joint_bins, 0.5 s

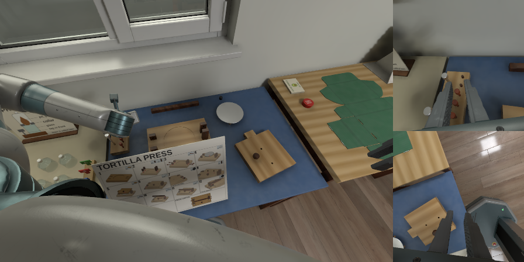R joints 109 76 -100 135 -81 92 -32, 406 -376 345, 0 1 -100, -100 -1 0, 23. L joints 75 65 -119 136 20 -100 128, 453 466 142, 44 56 -70, 71 -70 -11, 24. Torso joints 769. Base. Head 16 57. Camera 120 18 741, 52 15 -84, 27 -96 0

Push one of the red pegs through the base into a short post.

129 131 129 128 129 130 125 45 110 120 128 119 120 109 177 47 128 128 128 128 128 128
